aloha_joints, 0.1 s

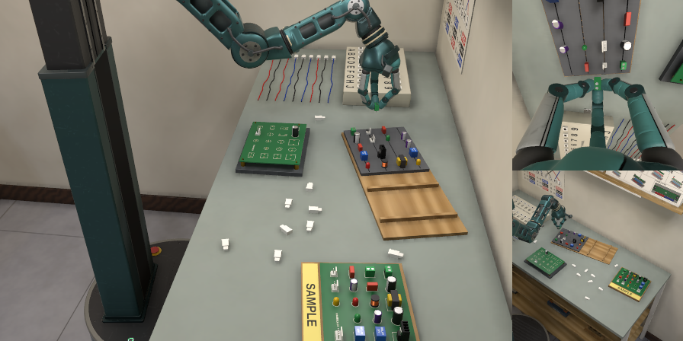R joints -6 33 81 -23 -80 -148, 609 14 98, 1 -2 -100, -88 48 -1, 5, tips 0 -13 152, 11 6 152, -6 3 152. Torso joints 686. Base. Camera 357 -1232 715, -4 84 -55, 100 2 -4
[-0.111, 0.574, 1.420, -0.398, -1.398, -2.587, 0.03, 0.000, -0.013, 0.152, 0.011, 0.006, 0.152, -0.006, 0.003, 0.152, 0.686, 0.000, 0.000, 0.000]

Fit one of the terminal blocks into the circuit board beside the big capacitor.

[-0.136, 0.442, 1.674, -0.439, -1.547, -2.592, 0.00, 0.000, 0.000, 0.145, -0.005, -0.005, 0.141, 0.007, -0.005, 0.143, 0.686, 0.000, 0.000, 0.000]
